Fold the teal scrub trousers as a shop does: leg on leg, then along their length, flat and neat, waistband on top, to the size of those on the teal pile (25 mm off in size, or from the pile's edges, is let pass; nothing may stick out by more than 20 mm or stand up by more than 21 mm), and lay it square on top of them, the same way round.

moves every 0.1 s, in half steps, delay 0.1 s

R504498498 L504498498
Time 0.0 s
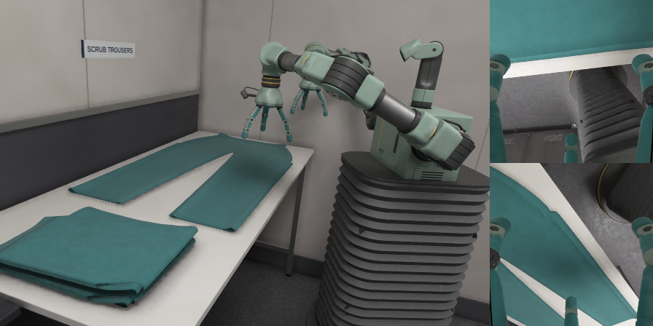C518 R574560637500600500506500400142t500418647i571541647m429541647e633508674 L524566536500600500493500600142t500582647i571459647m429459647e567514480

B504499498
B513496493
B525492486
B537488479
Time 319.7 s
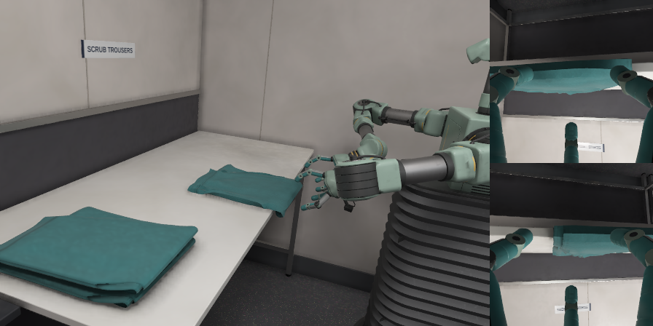C518 R578619574419557513458459419099t500442647i550529646m450528647e635557630 L563619530428557540482541410098t500558647i549472647m451471647e575571445

R484538499 L487538509
R482534500501500502500 L485534510
R479530502 L481528512
R475526504 L480526514
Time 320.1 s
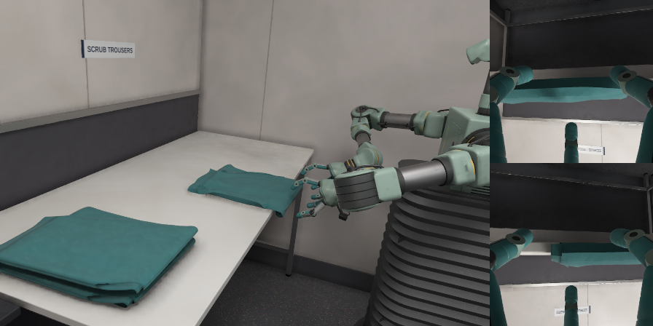C518 R575624574418556514458459419099t500442647i550529646m450528647e635563629 L560624532428556540482541411098t500558647i549472647m451471647e575576446

R472518503 L479518515
R472512503 L476512514
R468506503e488490490 L472506516e495490507
R466500504e488486490 L469500518e494486510
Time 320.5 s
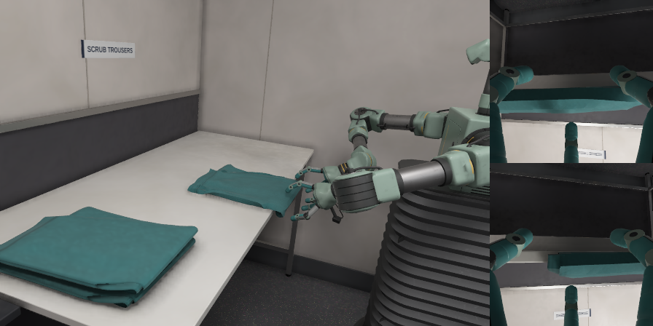C518 R570628575418556514458459419099t500442647i550529646m450528647e634564628 L556627535428556540482541411098t500558647i549472647m451471647e575576447

R461496506e488484490 L467498519e493482513
R461496506e491488491 L465496520e494484514
R462498505e491490491 L469496518e495488512
R470496504e491492491 L474496515e496490509
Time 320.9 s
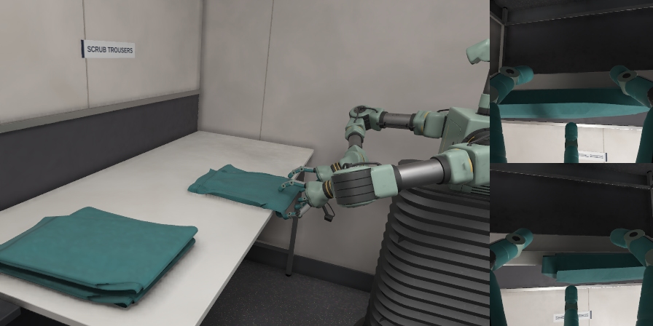C518 R563628576418556514458459419099t500442647i550529646m450528647e632561626 L549628538428556540482541411098t500558647i549472647m451471647e574574450

R483496502e495494494 L485496510e497496508
R494496501e496496497 Le498496505
hold
Rt500503500i498498500m502499500 Lt500497500i498501500m502501500
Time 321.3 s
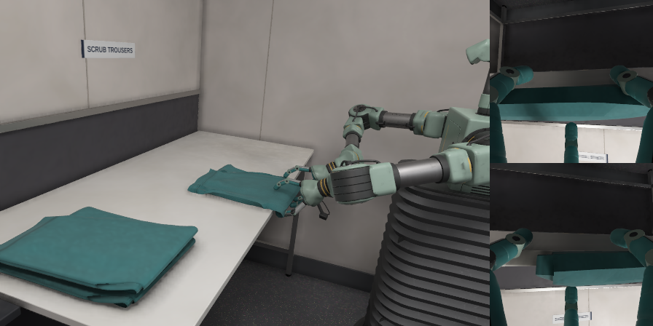C518 R560627577418556514458459419099t500442647i550529646m450528647e631560626 L547627539428556540482541411098t500558647i549472647m451471647e574573451

Rt500507500i492495500m508496500 Lt500494500i493504500m506504500
R502498499t500503500i498498500m502499500 L503498501t500498500i498501500m502501500
Rt500507500i490494500m510495500 Lt500494500i492505500m508504500
R501498497t500499500i500500501m500500499 Lt500499500i500501500m501500500
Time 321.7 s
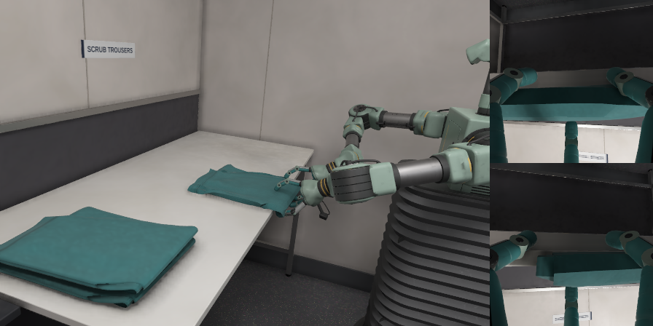C518 R560628577418556514458459419088t500448647i545526647m455526647e631560626 L547628540428556540482541411089t500553647i545474647m455474647e574573451

Rt500501500i494497500m505497500 Li496503500m504502500
R500496496i499500500m500499500 L503498501t500493499i488507498m511507498
R500496496t500502499i500500499m499500500 L502498504t500487499i482510497m518511497
R500496496t500504500i500500499m501500500 L503498505t500482498i479512495m521512495
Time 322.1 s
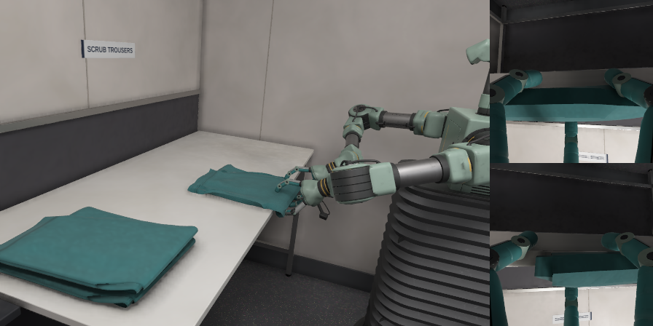C518 R560628576418556514458459419082t500449647i541524647m458524647e631560625 L547628540428556540482541411067t500546646i534481645m465480646e574573451

R500498496t500503500i495497500m505497500 L503496505t500484498i483510496m518510496
R499498494t500509499i486492498m514492498 L504498504i490505498m512507497
Rt500502500i497498500m503498500 L504500504t500498500i500499501m505502499
R499496494t500514498i486492497m515492497 Lt500508502i512492504m495496502
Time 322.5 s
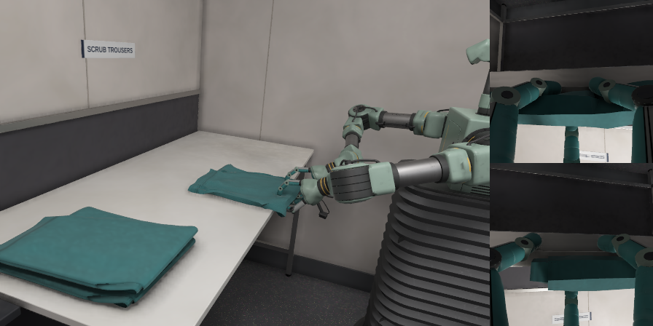C518 R559628575418556514458459419065t500456646i533519646m466520646e630561625 L547627541427556540482541411039t500531644i519489642m473486644e574573452

Rt500499501i506503501m495503501 L505502502t500513502i519489504m489492502
Rm494504501 Lt500512502i517491503m488492502
Rt500494501m490506501 Lm490493501
Rm494504500 Lt500502500m493495500
